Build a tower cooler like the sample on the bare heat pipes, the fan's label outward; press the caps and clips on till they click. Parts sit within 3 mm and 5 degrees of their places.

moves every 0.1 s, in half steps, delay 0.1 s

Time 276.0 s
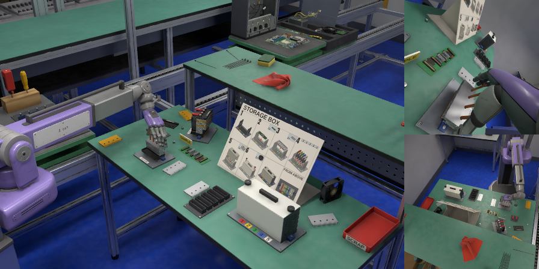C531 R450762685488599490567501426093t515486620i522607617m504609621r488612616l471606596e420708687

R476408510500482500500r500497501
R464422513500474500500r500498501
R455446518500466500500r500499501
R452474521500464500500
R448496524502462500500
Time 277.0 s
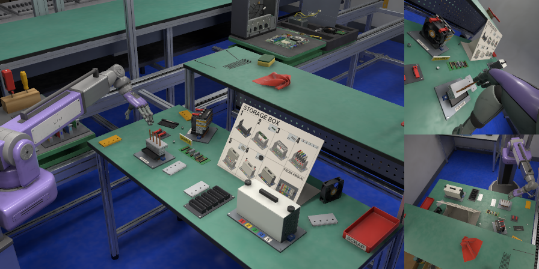C531 R430747694495599485595500469093t515486620i522607617m504609621r488609617l471606596e395697684

R448526524502460501500
R448526522500460502500
R446524522500460500500
R448524522502462500500
R448524522502462501500
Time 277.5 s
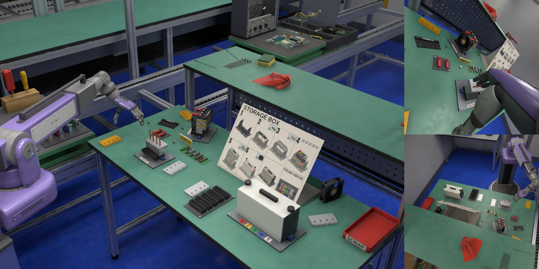C531 R416755702501599485600500507093t515486620i522607617m504609621r488609617l471606596e378704679

R448524522502460501500
R448524522500460502500
R448526522500462502500
R450526521502462501500
R452528521502462500500
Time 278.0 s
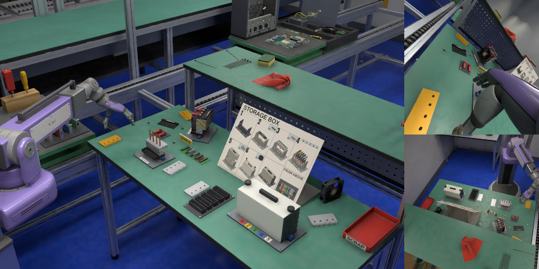C531 R402762708505599486592501540093t515486620i522607617m504609621r488609617l471606596e369709676

R454536520502464500500
R457542517500468502500
R462548514500472502500
R472552511500478502500
R483544506502486501500
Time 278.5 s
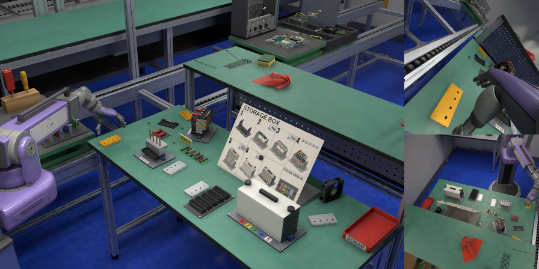C531 R392772713509599488576501565093t515486620i522607617m504609621r488609617l471606596e363719674

R492532502
R498516499
R500504498500500500500
hold
hold
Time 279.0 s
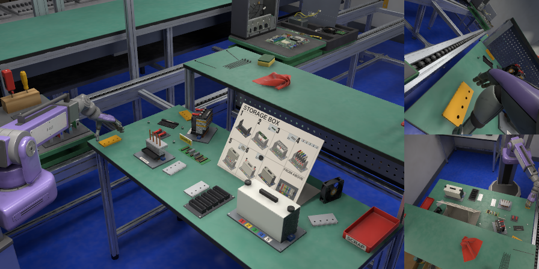C531 R390778714509599489573501568093t515486620i522607617m504609621r488609617l471606596e362723674

hold
R504512499
R504528501500502502500
R504532501
R502528500
R501522498
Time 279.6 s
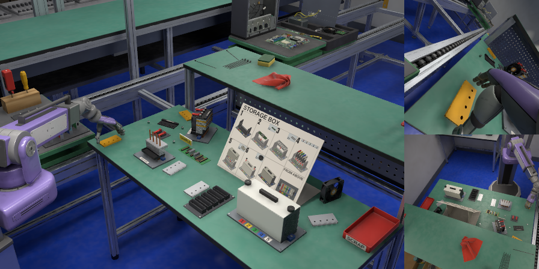C531 R390783714508599489574501567093t515486620i522607617m504609621r488609617l471606596e363727674

R501518498
R501510498
hold
hold
Rt500504502i500495502m500496502r500496502l501495503
Rt500506502i500494503m500494502r500495502l501494504
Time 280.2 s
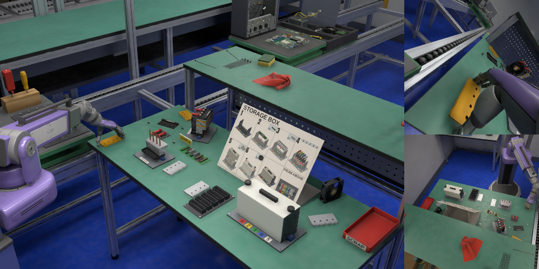C531 R390786714508599489574501567093t515486620i522607617m504609621r488609617l471605596e363729675

Rr500495502
Ri500501500m501493501r500496501
hold
Rt501506501
Ri500497501m500498501
Rt500510502i499494502m500497501
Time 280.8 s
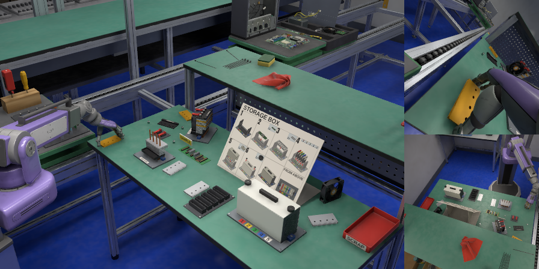C531 R390786714508599489574501567093t515488621i522604619m504607622r488602620l472599600e363729675

Rt500514502i499493502m500496501
Rm500495501r500498500l500499501
Rt501514502m500494501r500497500l500498501
Rt501513502i500494501
Ri500494502r500499500
hold
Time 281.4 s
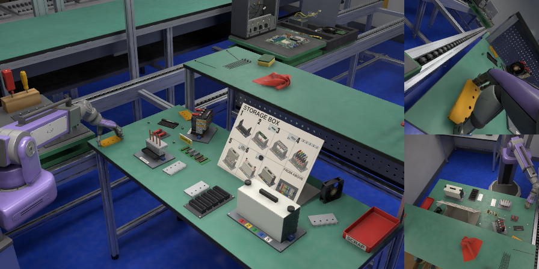C531 R390786714508599489574502567093t515490622i521602620m504606622r488600620l472597601e363729675

hold
Rt500510502m500496501r499506498l499504498
Rl498504498
Rr499506498
Rm501497501r500506498l499502499
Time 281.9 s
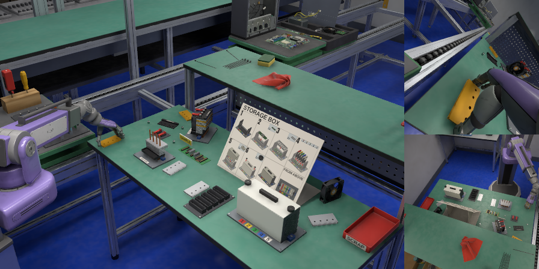C531 R390786714508599489574501567093t514490622i521601620m504605622r487606618l471601599e363729675

Rt501511502
Rr500504499l500502499
Rm500498501r500503499
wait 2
R502498500
R502490500
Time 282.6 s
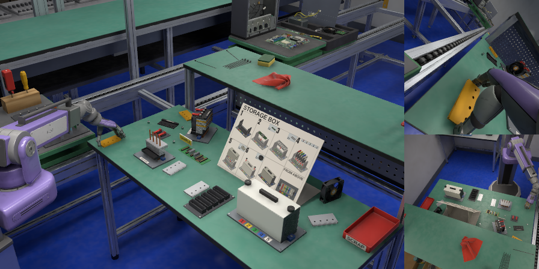C531 R390786714508599489574501567093t514490622i521601620m504605623r487613616l470603597e363729675

R502480500r500503499l499502499
R501472498
R501470498r500503499
R501472498r499504498l500502499
R501482498
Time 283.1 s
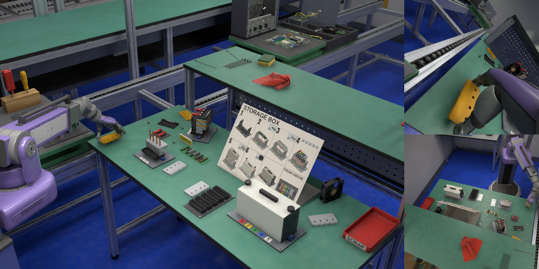C531 R390780715508599489574501567093t515490622i521601620m504603623r487617614l470605596e363724674

hold
hold
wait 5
R513488493500510500500
R528476487500520500500
R544462478500532500500
